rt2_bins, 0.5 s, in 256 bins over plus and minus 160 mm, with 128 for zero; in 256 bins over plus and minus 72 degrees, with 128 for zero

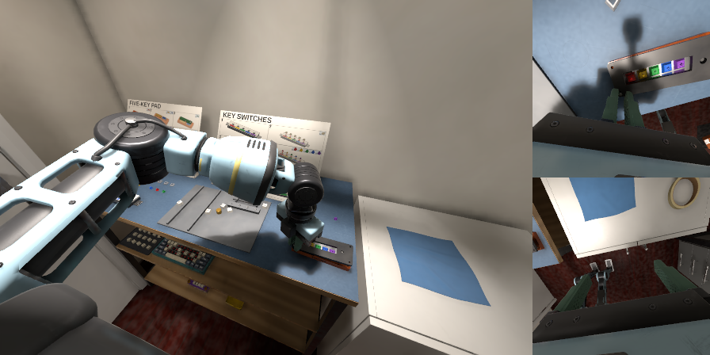R 414 -377 200, 0 0 -100, 0 -100 0, 110. L 487 43 35, 0 -1 -100, -55 -83 1, 12. Base. Camera 193 28 471, 76 25 -60, 32 -95 0

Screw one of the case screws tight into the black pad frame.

0 128 128 128 128 128 128 0 128 128 128 128 128 109 255 128 128 128
